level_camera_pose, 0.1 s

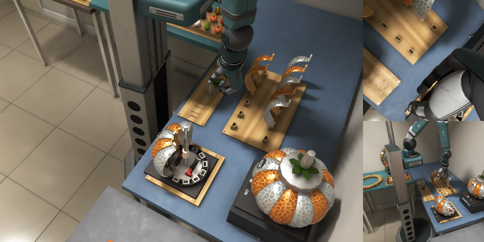R 105 729 701, -57 75 35, 68 66 -31, 7, tips 15 31 124, 15 62 125, 6 44 74. Base. Camera 978, 0 79 61, 100 0 0
R526682425443575535568566469007t500500500i500500500m500500500 B500500500

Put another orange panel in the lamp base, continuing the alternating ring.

R532682432432572513573568507007t499500500i500499500m500500499
